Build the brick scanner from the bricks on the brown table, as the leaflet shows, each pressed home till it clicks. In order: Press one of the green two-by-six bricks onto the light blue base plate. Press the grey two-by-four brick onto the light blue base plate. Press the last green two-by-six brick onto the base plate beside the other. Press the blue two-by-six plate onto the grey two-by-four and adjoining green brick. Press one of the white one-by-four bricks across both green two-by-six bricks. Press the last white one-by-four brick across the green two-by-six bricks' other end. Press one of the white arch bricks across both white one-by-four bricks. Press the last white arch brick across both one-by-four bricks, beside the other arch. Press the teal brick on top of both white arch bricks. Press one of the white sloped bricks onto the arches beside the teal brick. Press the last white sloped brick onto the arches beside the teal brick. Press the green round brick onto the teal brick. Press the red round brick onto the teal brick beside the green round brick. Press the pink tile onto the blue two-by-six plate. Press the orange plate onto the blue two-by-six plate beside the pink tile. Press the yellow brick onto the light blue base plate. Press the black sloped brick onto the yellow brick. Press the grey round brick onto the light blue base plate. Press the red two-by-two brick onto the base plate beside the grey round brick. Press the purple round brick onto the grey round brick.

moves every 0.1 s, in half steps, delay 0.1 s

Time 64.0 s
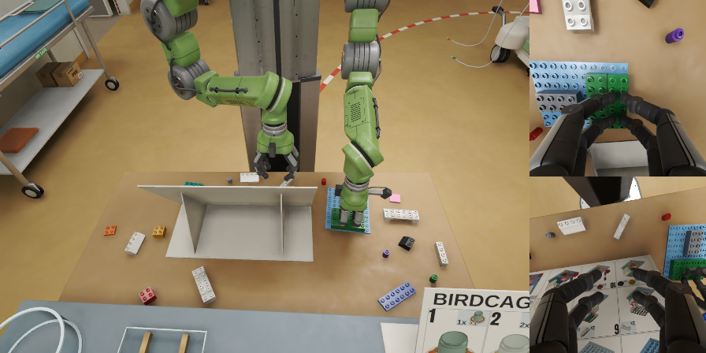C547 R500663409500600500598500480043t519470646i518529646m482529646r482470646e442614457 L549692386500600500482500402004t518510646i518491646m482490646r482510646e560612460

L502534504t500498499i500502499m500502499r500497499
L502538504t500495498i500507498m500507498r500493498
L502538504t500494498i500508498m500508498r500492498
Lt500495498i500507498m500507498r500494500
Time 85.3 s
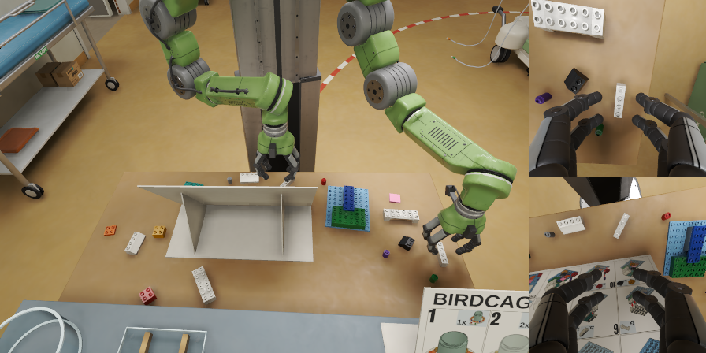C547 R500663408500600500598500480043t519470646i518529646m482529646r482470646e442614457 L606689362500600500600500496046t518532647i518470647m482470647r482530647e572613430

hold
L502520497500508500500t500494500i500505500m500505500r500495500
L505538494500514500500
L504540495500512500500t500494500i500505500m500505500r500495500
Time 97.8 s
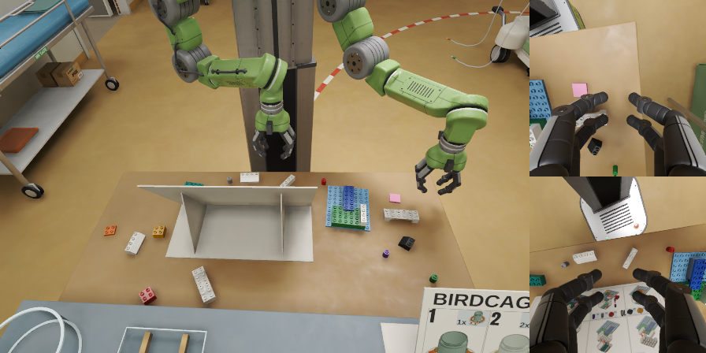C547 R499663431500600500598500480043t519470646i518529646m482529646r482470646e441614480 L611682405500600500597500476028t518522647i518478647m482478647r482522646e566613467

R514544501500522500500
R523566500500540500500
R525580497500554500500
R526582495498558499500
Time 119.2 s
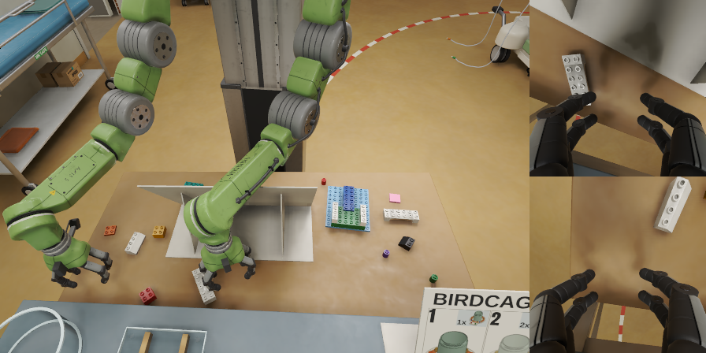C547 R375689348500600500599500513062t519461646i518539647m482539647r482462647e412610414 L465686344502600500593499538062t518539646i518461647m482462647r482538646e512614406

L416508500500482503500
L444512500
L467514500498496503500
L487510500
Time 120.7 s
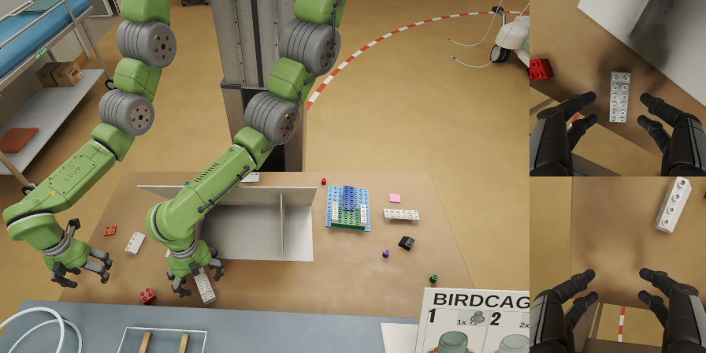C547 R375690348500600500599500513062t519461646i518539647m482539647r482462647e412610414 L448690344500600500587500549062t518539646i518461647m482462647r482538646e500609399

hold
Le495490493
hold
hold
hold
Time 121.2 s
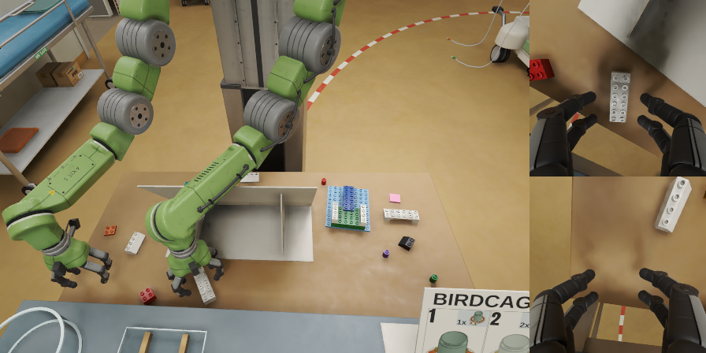C547 R374690348500600500599500513062t519461646i518539647m482539647r482462647e412609414 L448690344500600500587500549062t518539646i518461647m482462647r482538646e499608399

hold
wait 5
L505518504500504500500t500496500i500505500m500504500r500496500
L508536506502508501500t500495500m500505500r500495500
L508540506t500495500i500505500m500505500r500495500
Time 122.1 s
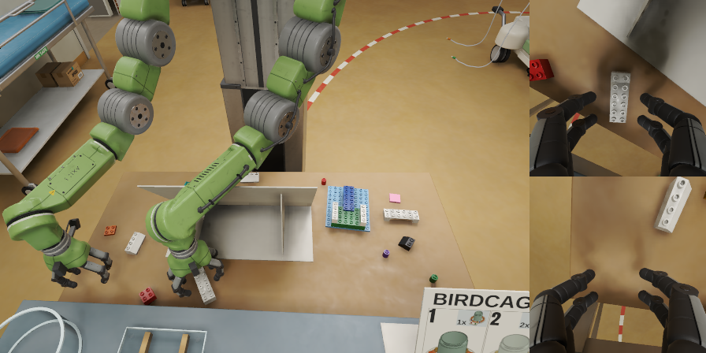C547 R375690348500600500599500513062t519461646i518539647m482539647r482462647e412609414 L448691344500600500588500548060t518538646i518462647m482462647r482538646e499608399

L506530502500502500500t500495500i500505500m500505500r500495500
L502516501t500495500i500505500m500505500r500495500
Lt500495500i500505500m500505500r500495500
Lt500495500i500506500m500505500r500495500
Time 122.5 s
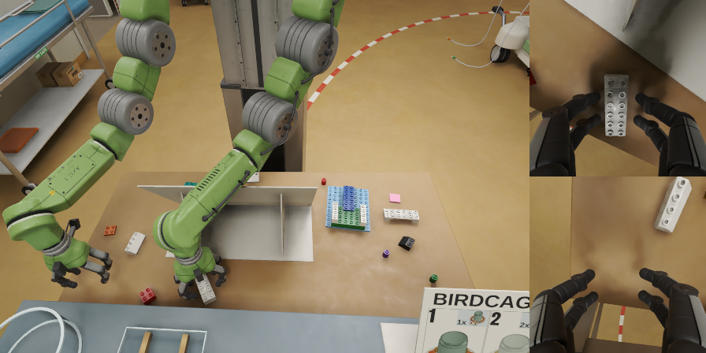C547 R374690348500600500599500513062t519461646i518539647m482539647r482462647e412609414 L449698344500600500589499545047t518531647i518468647m482468647r482532646e498608397

Lt500495500i500506500m500505500r500495500
Lt500495500i500506500m500505500r500495500
Lt500495500i500506500m500505500r500495500
Lt500495500i500506500m500505500r500495500
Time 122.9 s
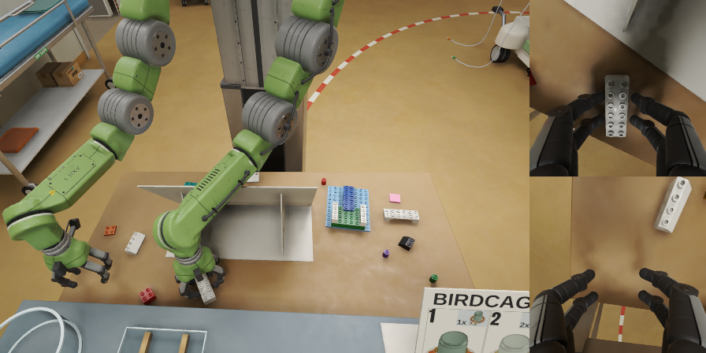C547 R375689349500600500599500513062t519461646i518539647m482539647r482462647e412609414 L449698344500600500589500545034t518525647i518475647m482474647r482526646e498608398

Lt500495500i500506500m500505500r500495500
Lt500501500i500500499m500501500r500499500
Lt500491497i500514495m500513496r500488496
Lt500482492i500527488m500526489r500475489
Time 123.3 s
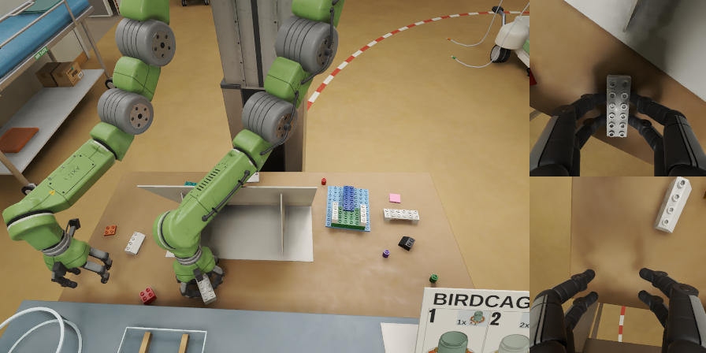C547 R375690348500600500599500513062t519461646i518539647m482539647r482462647e412609414 L449698344500600500589500545029t518523647i518478647m482477647r482522647e498608398

Lt500475489i500535483m500534483r500466484
Lr500467484
Lr500468485
hold
L507496501
L524490498500498500500
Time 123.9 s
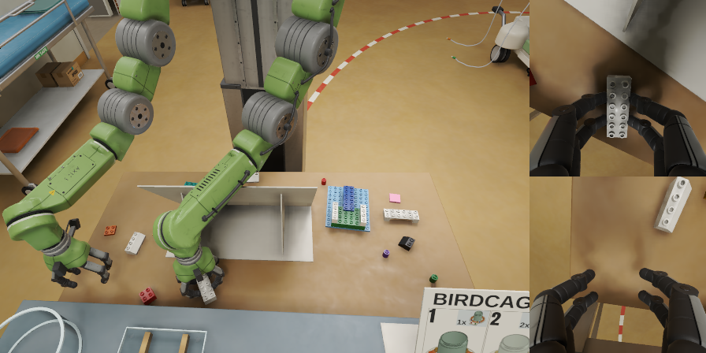C547 R374690348500600500599500513062t519461646i518539647m482539647r482462647e412609414 L449698344500600500589500545025t518521646i518480646m482479646r482521646e498608398

L546484496500494500500
L575476492500486500500
L594470490500476500500
L611464488500464500500
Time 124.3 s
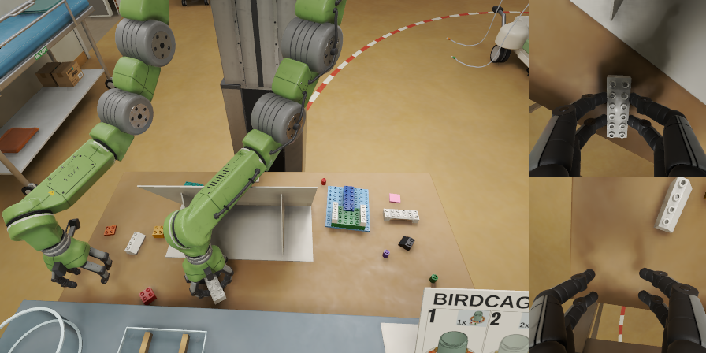C547 R374690348500600500599500513062t519461646i518539647m482539647r482462647e412609414 L457695343500600500587500550025t518521646i518480646m482479646r482521646e505611401

L622460486500456500500
L628458486500452500500
L629458484500452497500
L629458484500452497500
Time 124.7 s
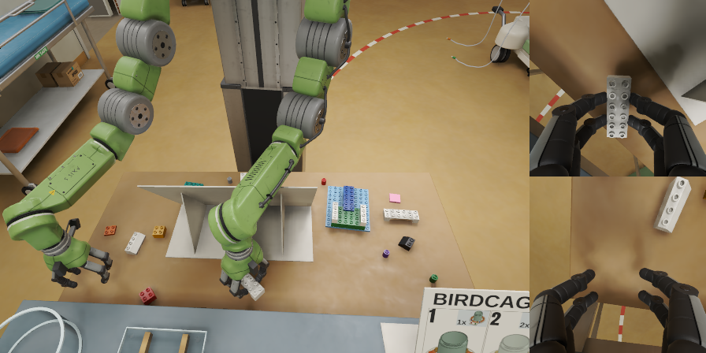C547 R375689348500600500599500513062t519461646i518539647m482539647r482462647e412609414 L481687341499600500569501572025t518521646i518480646m482479646r482521646e518615409

L628458486501452498500
L629458487501452498500
L629458484501452498500
L626460484500454497500
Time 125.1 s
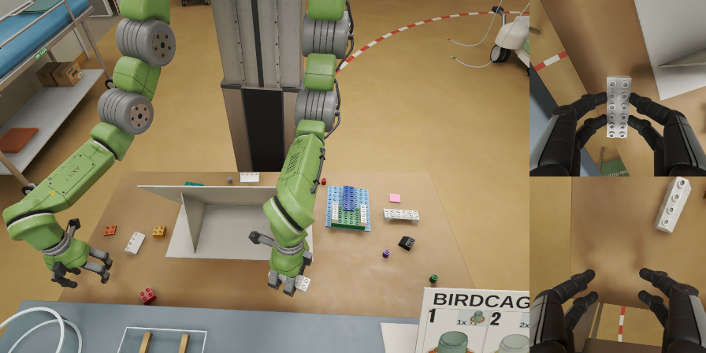C547 R375689348500600500599500513062t519461646i518539647m482539647r482462647e412609414 L508678338499600500541500591025t518521646i518480646m482479646r482521646e526616413

L624462485500456497500
L608468488501466498500
L590476489501480498500
L565492492500490497500
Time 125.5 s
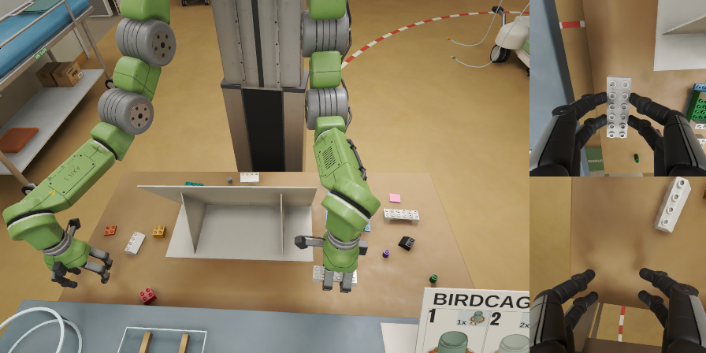C547 R375689348500600500599500513062t519461646i518539647m482539647r482462647e412609414 L532671335499600500512500599025t518521646i518480646m482479646r482521646e532615412

L541504496500496497500
L518506499
hold
hold
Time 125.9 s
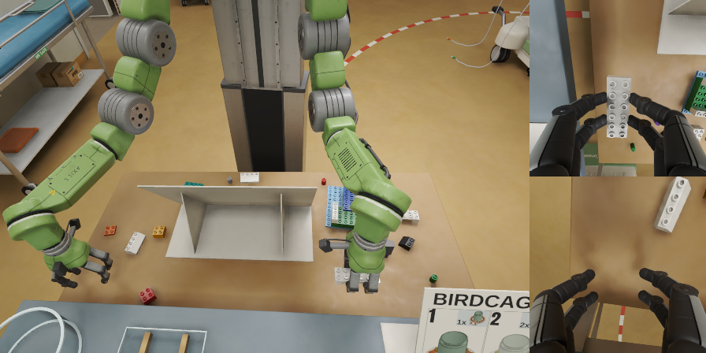C547 R375689348500600500599500513062t519461646i518539647m482539647r482462647e412609414 L542670333500600500508500600025t518521646i518480646m482479646r482521646e534614410

L500498503
B499500500
B492499504
B479498510
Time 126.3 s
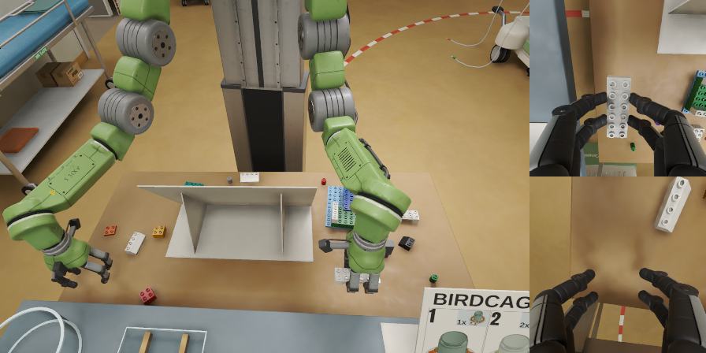C547 R375689348500600500599500513062t519461646i518539647m482539647r482462647e412609414 L542670334500600500508500600025t518521646i518480646m482479646r482521646e534614410

B463497517
B451496522
B442495526
B439495528
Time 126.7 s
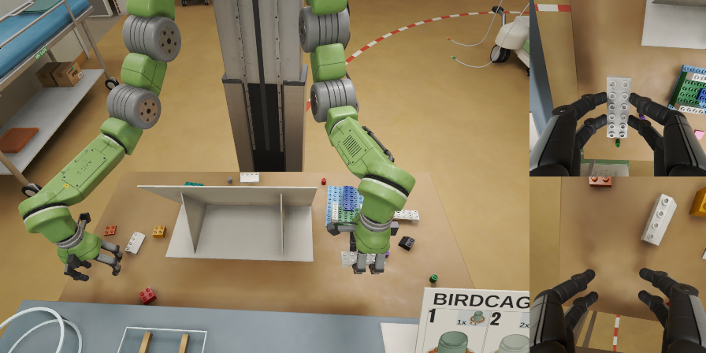C547 R381690356500600501598499517062t519461646i518539647m482539647r482462647e416609425 L549671348500600501504499600025t518521646i518480646m482479646r482521646e537614426

B440495528
B447495525
B458496520
B471497514
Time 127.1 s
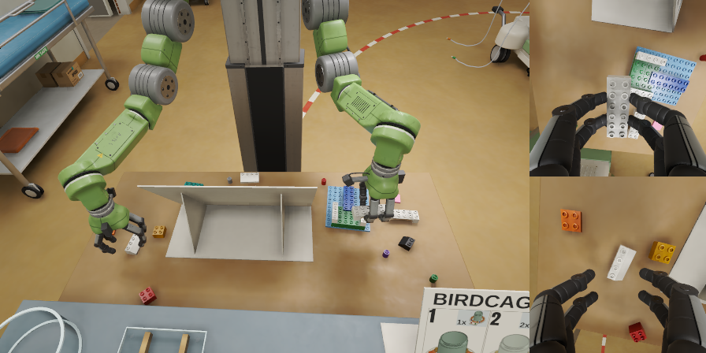C547 R393689374500600500597500525062t519461646i518539647m482539647r482462647e422609443 L561670380500600500496500600025t518521646i518480646m482479646r482521646e543614454

B486499507
hold
hold
hold
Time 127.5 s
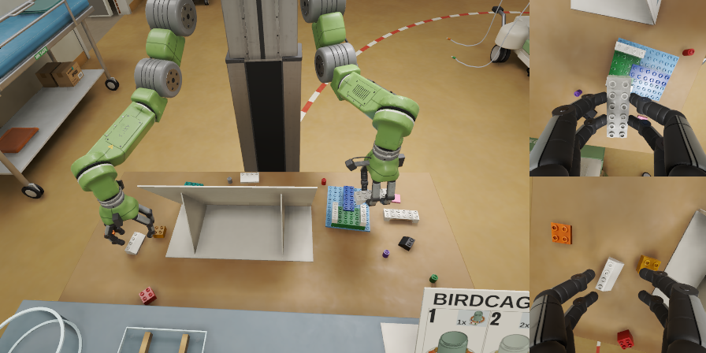C547 R396689380500600500596500528062t519461646i518539647m482539647r482462647e423609449 L564670389500600500493500600025t518521646i518480646m482479646r482521646e545614463

hold
hold
hold
hold
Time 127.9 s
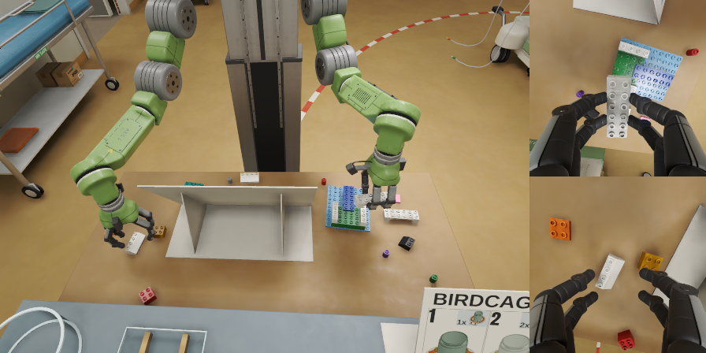C547 R396690378500600501596500528062t519461646i518539647m482539647r482462647e423609449 L564670388500600500493500600025t518521646i518480646m482479646r482521646e544614463

hold
hold
hold
L491500508500502500500
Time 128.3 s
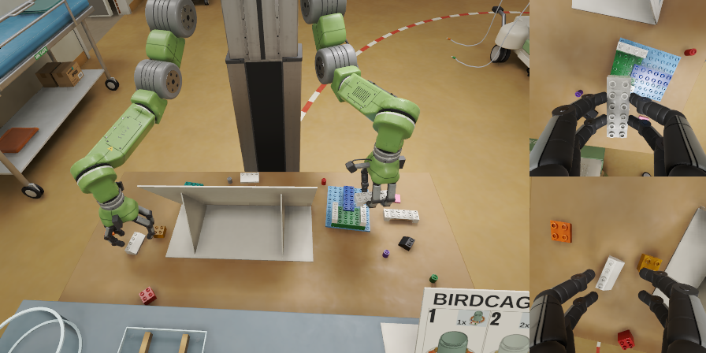C547 R396689379500600500596500528062t519461646i518539647m482539647r482462647e423609449 L564670389500600500493500600025t518521646i518480646m482479646r482521646e544614463

L478504518500508500500
L465520526500518500500
L455536528500526500500
L455548528500530500500
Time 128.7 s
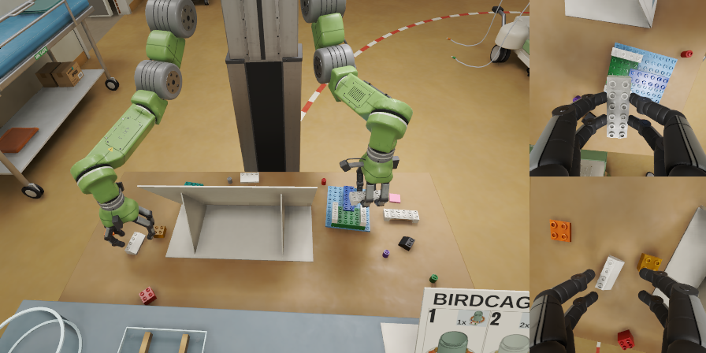C547 R396689379500600500596500528062t519461646i518539647m482539647r482462647e423609449 L560672391500600500499500600025t518521646i518480646m482479646r482521646e543615466

L463550522500526500500
L476544514499516502500
L489530507499506502500
L499516504
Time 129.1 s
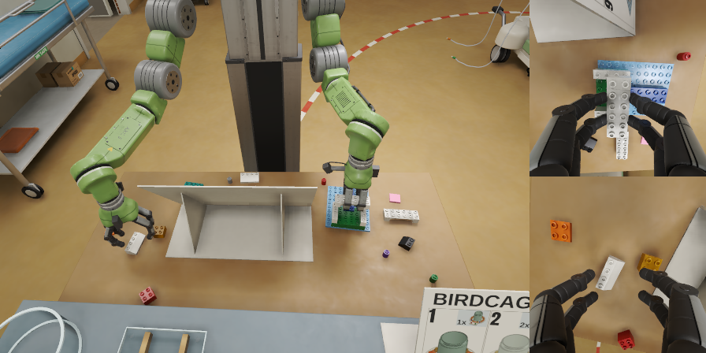C547 R396689379500600500596500528062t519461646i518539647m482539647r482462647e423609449 L552682395500600500517500599025t518521646i518480646m482479646r482521646e541618472

hold
hold
hold
hold
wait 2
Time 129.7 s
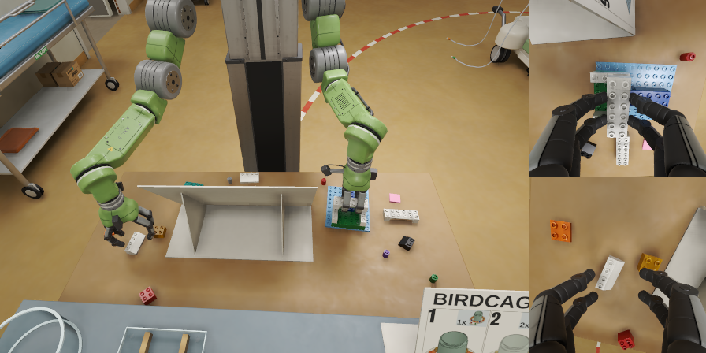C547 R396689379500600500596500528062t519461646i518539647m482539647r482462647e423609449 L552684396500600500517500599025t518521646i518480646m482479646r482521646e541618472

L499500504
L495502506
L496502505
L500502503
L504504501
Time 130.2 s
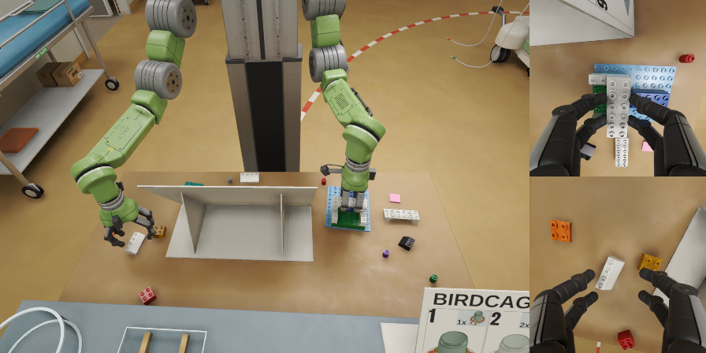C547 R396689379500600500596500528062t519461646i518539647m482539647r482462647e423609449 L551685396500600500517500599025t518521646i518480646m482479646r482521646e540618473

L504506501
L504504501
L504502501
L502500501
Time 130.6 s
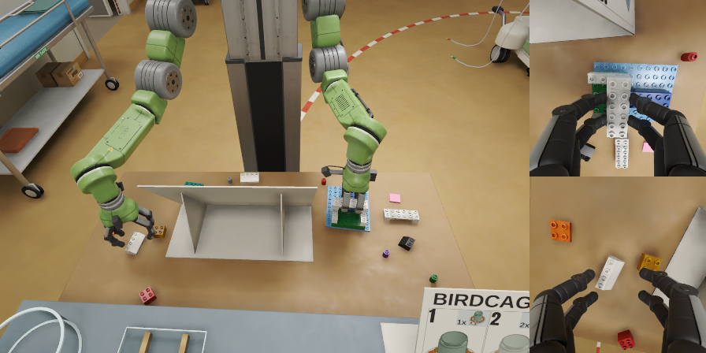C547 R396689379500600500596500528062t519461646i518539647m482539647r482462647e423609449 L552686396500600500517500599025t518521646i518480646m482479646r482521646e541618472

L497500500
hold
L498500503
L501500506
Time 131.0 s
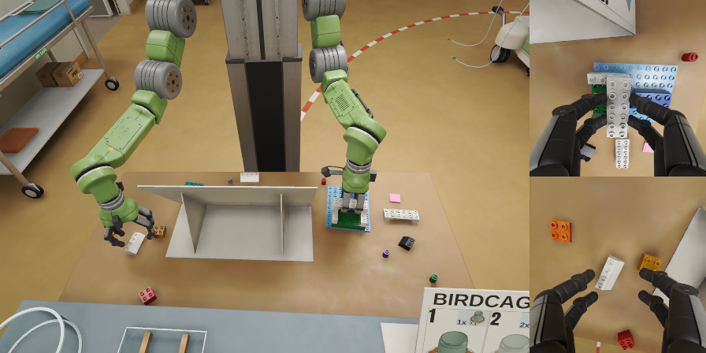C547 R396689379500600500596500528062t519461646i518539647m482539647r482462647e423609449 L552686396500600500517500599025t518521646i518480646m482479646r482521646e541618472

hold
L503500502
L504502501
L503506500
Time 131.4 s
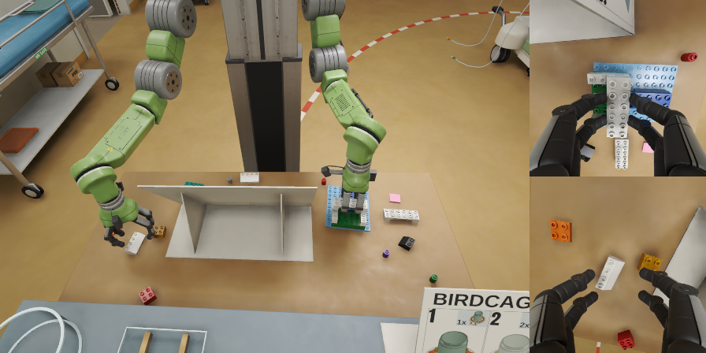C547 R396689379500600500596500528062t519461646i518539647m482539647r482462647e423609449 L552686396500600500517500599025t518521646i518480646m482479646r482521646e541618472

L500512500
L499518502
L499520502
L500518503i500533485m500532485
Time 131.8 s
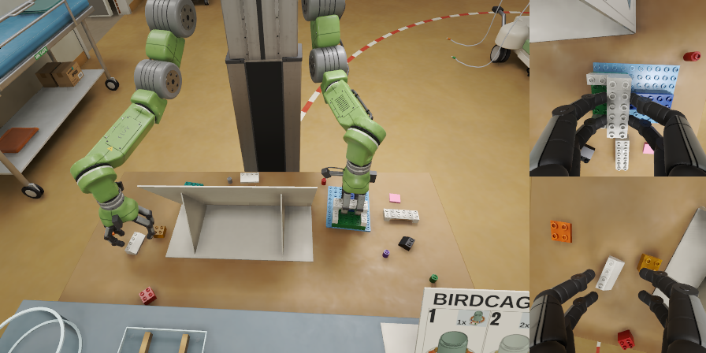C547 R396689379500600500596500528062t519461646i518539647m482539647r482462647e423609449 L552687396500600500517500599025t518521646i518480646m482480646r482521646e541619472

L500516503i500533484
L500508503
L500500503
L500500503
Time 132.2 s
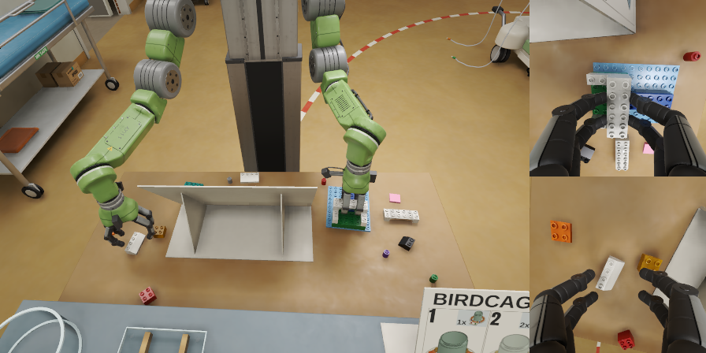C547 R396689379500600500596500528062t519461646i518539647m482539647r482462647e423609448 L552687396500600500517500599025t518521646i518480646m482480646r482521646e541619472

hold
L499500504
hold
Lt500482493i500526489m500525489r500475490
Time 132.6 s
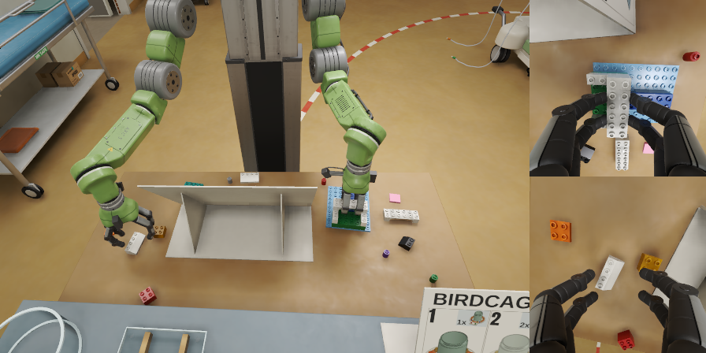C547 R396689379500600500596500528062t519461646i518539647m482539647r482462647e423609449 L552687396500600500517500599025t518521646i518480646m482479646r482521646e541619472

Lt500494498i500509497m500509497r500491497
L500498500t500501500i500499500m500499500r500501500
Lt500501500r500501500
Lt500501500i500499500m500499500r500501500
L500494503t500502500i500498500m500498500r500501500
L500488503t500505500i500494500m500494500r500505500
L502472501t500511500i500488500m500488500r500511500
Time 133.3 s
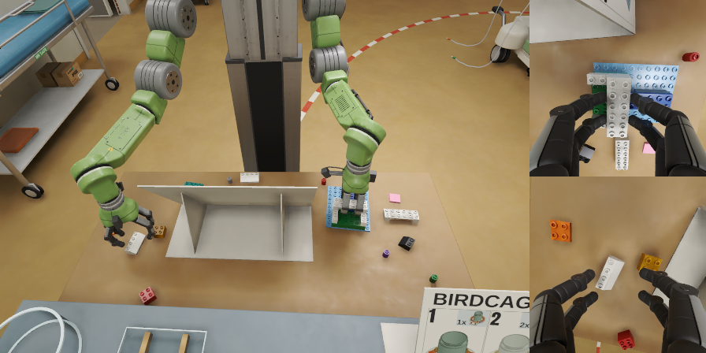C547 R396689379500600500596500528062t519461646i518539647m482539647r482462647e423609449 L552686396500600500517500599031t518524646i518477646m482476646r482523646e541619472

L508458499500504500500t500515500i500484500m500485500r500516500
L529452495500520500500t500517500i500482500m500483500r500518500
L550458491500538500500t500518500i500482500m500482500r500519500
L561476490500560500500t500518500i500482500m500481500r500519500
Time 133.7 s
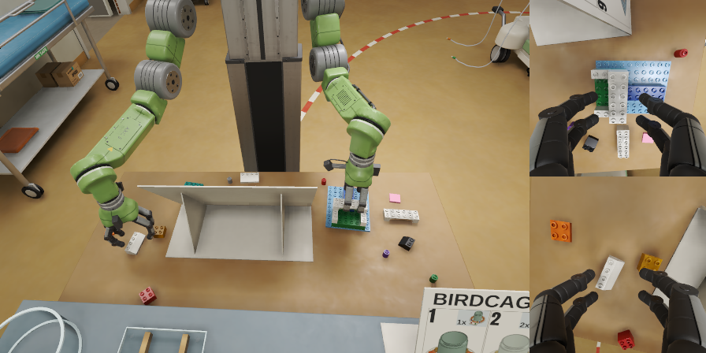C547 R396689379500600500596500528062t519461646i518539647m482539647r482462647e423609449 L554679395500600500523500597063t518540646i518461647m482461647r482539646e541617472

L565492488500578500500t500516500i500482500m500481500r500518500
L567504489501586498500t500517500i500482500m500482500r500518500
L566508490501586498500t500513500i500485500m500486500r500514500
L564510489500588500500t500508500r500509500
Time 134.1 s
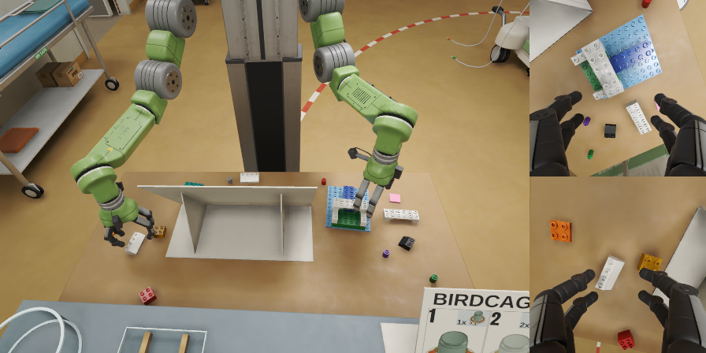C547 R396689379500600500596500528062t519461646i518539647m482539647r482462647e423609449 L567677393500600500567500574109t518563647i518438647m482438647r482562647e544615467

L564512489498588499500
L561516490498584499500m500499500
L557520492498580499500
L552530492498564499500
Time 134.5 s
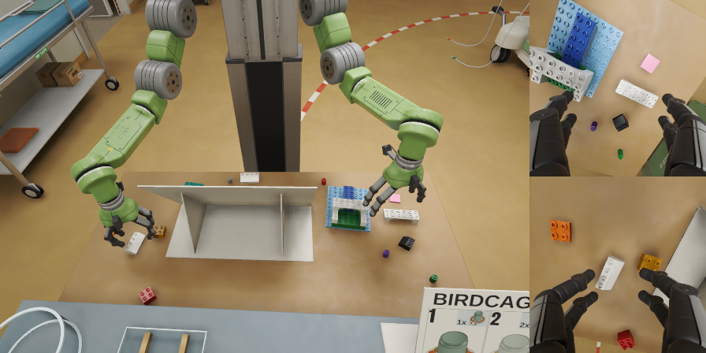C547 R396689379500600500596500528062t519461646i518539647m482539647r482462647e423609449 L580680391499600500598500521126t518571647i518429647m482429647r482571647e549613461

L543538493498544499500
L526538495500524500500
L511532499
L503520502
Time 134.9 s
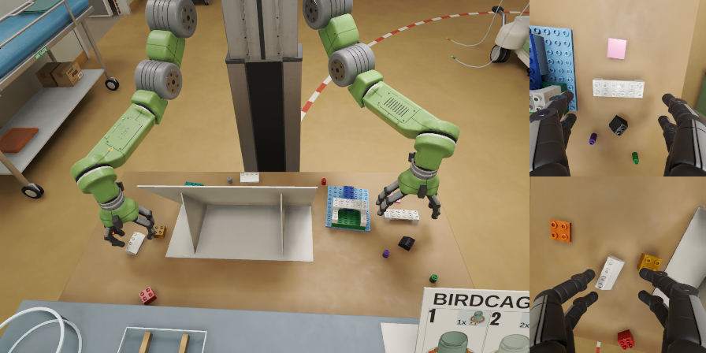C547 R396689379500600500596500528062t519461646i518539647m482539647r482462647e423609449 L589687389499600500599501486126t518571647i518429647m482429647r482571647e554612456

hold
hold
hold
hold
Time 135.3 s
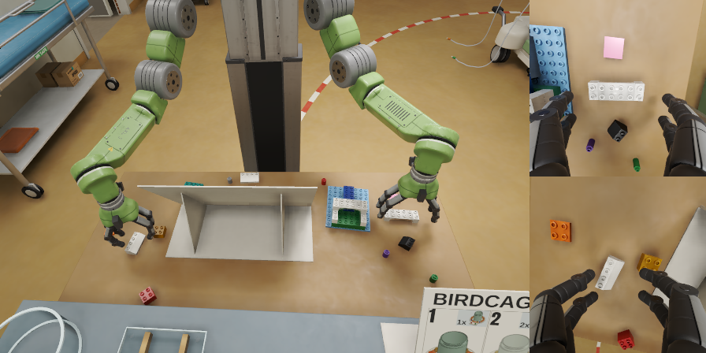C547 R396689379500600500596500528062t519461646i518539647m482539647r482462647e423609449 L590690389499600500599501486126t518571647i518429647m482429647r482571647e554612456

hold
hold
L499498502
L496498502
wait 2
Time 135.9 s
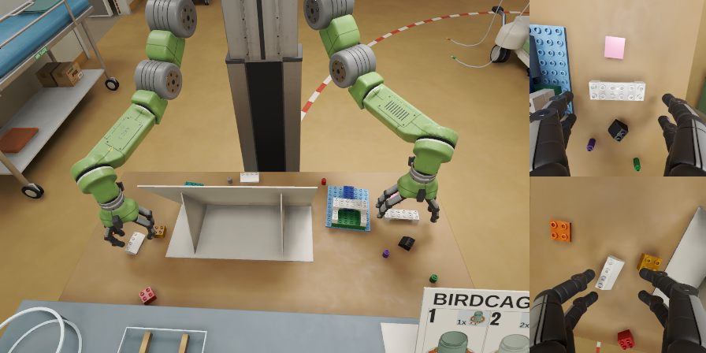C547 R396689379500600500596500528062t519461646i518539647m482539647r482462647e423609449 L589690389499600500599501486126t518571647i518429647m482429647r482571647e554612456

hold
L497518500t500494500i500505500m500505500r500495500
L493538499498500499500t500489500i500510500m500511500r500489500
L494542501t500489500i500510500m500511500r500489500
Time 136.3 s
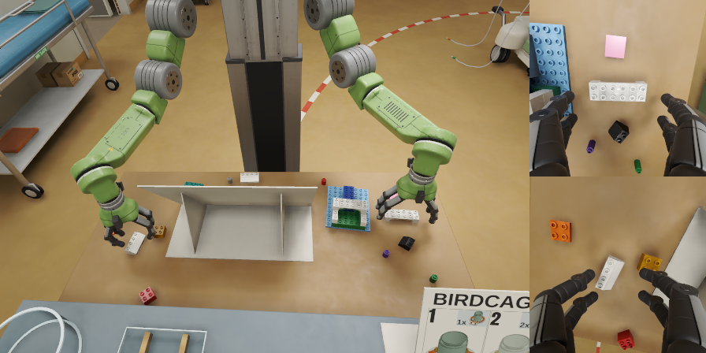C547 R396689379500600500596500528062t519461646i518539647m482539647r482462647e423609449 L589692389499600500599501486119t518567647i518432647m482432647r482568647e554612456

L497530500t500492499i500510499m500511499r500489499
L500514500t500495500i500510500m500511500r500489500
L499506504t500496500i500510500m500511500r500489500
Lt500495500i500511500m500512500r500488500
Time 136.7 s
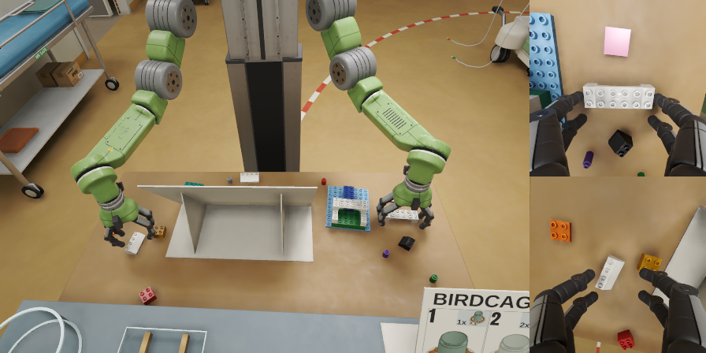C547 R396689379500600500596500528062t519461646i518539647m482539647r482462647e423609449 L589698388500600500599500486095t518556647i518446647m482447647r482553647e555613454

Lt500502500i500499500m500512500r500489500
Lt500505500m500512500r500488500
L500498500t500498500i500502500m500501500r500499500
Lt500485500i500519499m500513498r500487498
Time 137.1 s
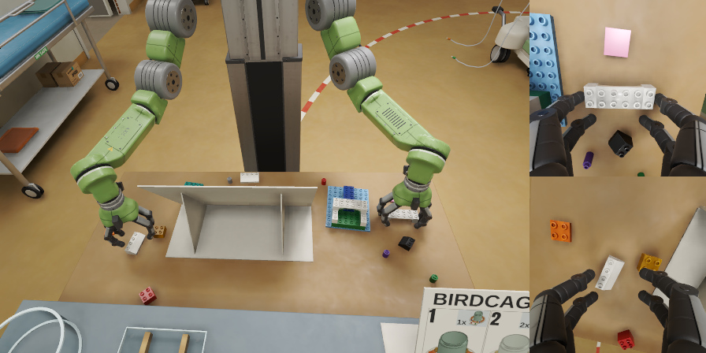C547 R396689379500600500596500528062t519461646i518539647m482539647r482462647e423609449 L588698389500600500599500486097t518559647i518446647m482461647r482539647e554613455

Lt500473499i500534496m500526494r500473494
Lt500468497i500543492m500534490r500465490
Lm500524492r500476492
L500494503t500465496i500547490m500515495r500486495
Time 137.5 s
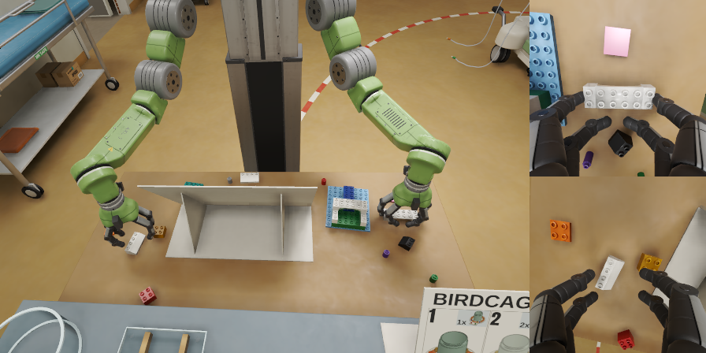C547 R396689379500600500596500528062t519461646i518539647m482539647r482462647e423609449 L588698388500600500599500486089t518554646i518449646m482489640r482511640e554613455

L500478503m500505499r500495499
L499458502m500503500r500497500
L487434500
L468418498
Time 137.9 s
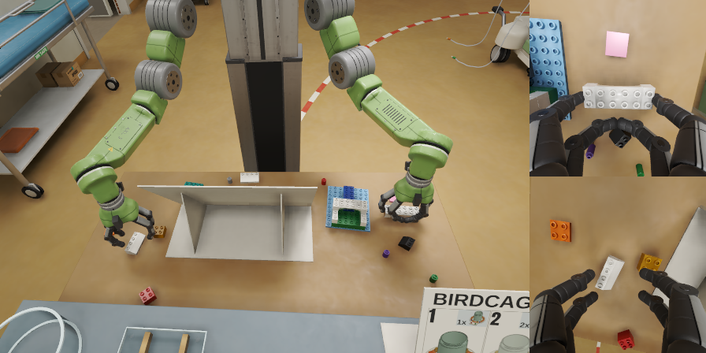C547 R396689379500600500596500528062t519461646i518539647m482539647r482462647e423609449 L588692388500600499599500486089t518553646i518449646m482494639r482507639e554613456

L434424494502502501500
L402440489502504501500
L380462488
L376480487502504501500
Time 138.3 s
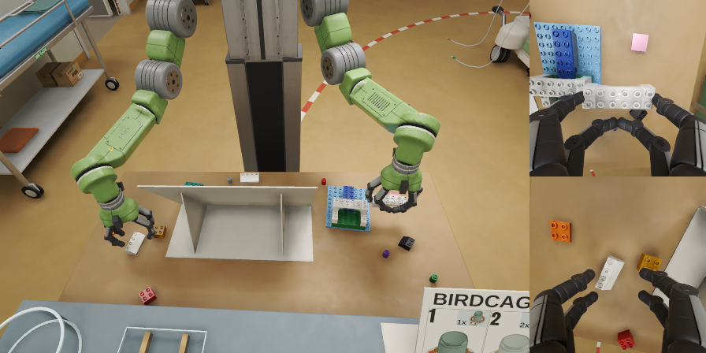C547 R396689379500600500596500528062t519461646i518539647m482539647r482462647e423609449 L573678386500600499599500484089t518553646i518449646m482494639r482507639e549612459

L389494489
L411502491
L441514494499502502500
L467520497
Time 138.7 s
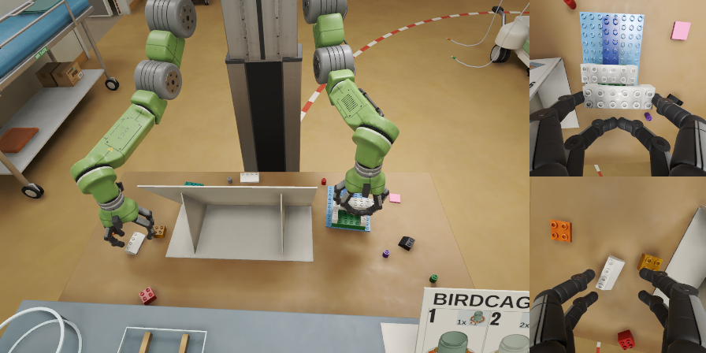C547 R396690379500600500596500528062t519461646i518539647m482539647r482462647e423609449 L552677384501600500598500483089t518553646i518449646m482494639r482507639e542613461

L486516502
hold
hold
hold
hold
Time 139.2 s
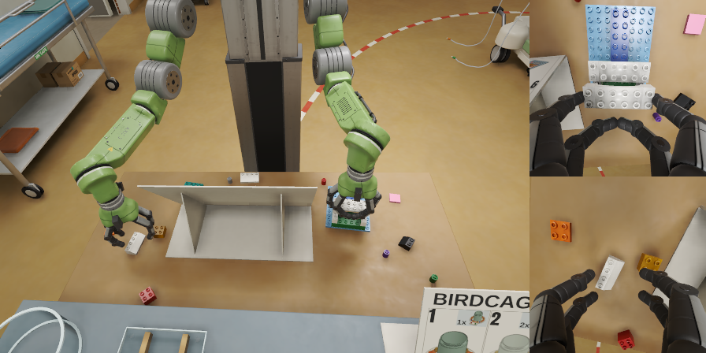C547 R396689379500600500596500528062t519461646i518539647m482539647r482462647e423609449 L549680384500600500598500482089t518553646i518449646m482494639r482507639e541613461

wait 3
L500502500503500500500
L500506497
L500510497
L500514500
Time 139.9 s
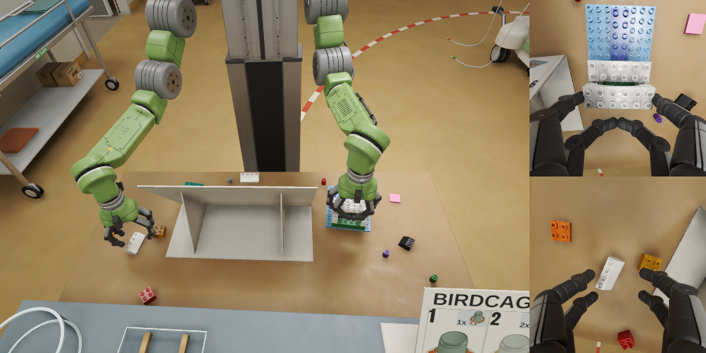C547 R396689379500600500596500528062t519461646i518539647m482539647r482462647e423609449 L549681383500600501598500482089t518553646i518449646m482494639r482507639e541613459

L499516502
L500516503
L499512504
L502510504
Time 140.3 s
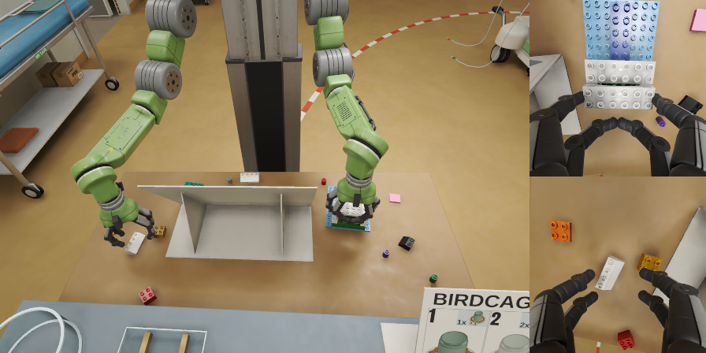C547 R396689379500600500596500528062t519461646i518539647m482539647r482462647e423609449 L549684383500600501598500482089t518553646i518449646m482494639r482507639e541614459

L502506504
L502506504
hold
L500502503
